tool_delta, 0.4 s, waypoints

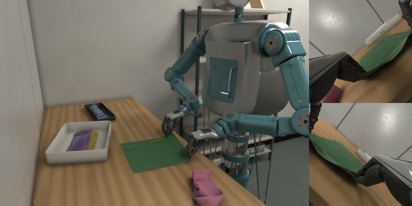R 57 502 1132, -35 91 -23, -80 -42 -43, 0, tips 14 42 125, 22 48 125, 4 48 125. L 145 502 918, -42 91 -8, 87 42 25, 0, tips 16 -41 125, 23 -51 126, 4 -46 124. Base. Camera 532, -1 29 96, 100 2 0

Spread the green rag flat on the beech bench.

R501498498507498502500t502499499i499505500m500506500 L500502498493498499500t500500498i498498499m499493501 B500500500
